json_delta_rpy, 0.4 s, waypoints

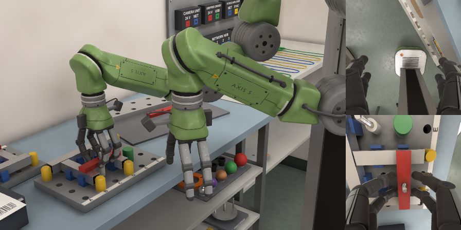R 526 -171 72, -1 3 -100, -59 80 3, 28, tips 19 -21 145, 18 23 146, -18 23 146, -18 -21 146. L 373 109 154, 0 0 -100, 0 -100 0, 126, tips 18 74 147, 18 -74 147, -18 -74 147, -18 74 147. Base. Camera 603 868 606, -24 -90 -38, -96 26 -2

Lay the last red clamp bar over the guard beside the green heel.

{"right": {"position": {"x": -2.1, "y": -3.3, "z": 20.9}, "rotation": {"roll": 0.0, "pitch": 0.0, "yaw": -0.2}, "grip": 0.24, "thumb": {"thumb_x": 0.0, "thumb_y": -1.8, "thumb_z": 0.8}, "index": {"index_x": 0.0, "index_y": -0.4, "index_z": 1.0}, "middle": {"middle_x": 0.0, "middle_y": 0.9, "middle_z": 1.0}, "ring": {"ring_x": 0.0, "ring_y": -1.6, "ring_z": 0.9}}, "left": {"position": {"x": 0.1, "y": 0.1, "z": -0.1}}}
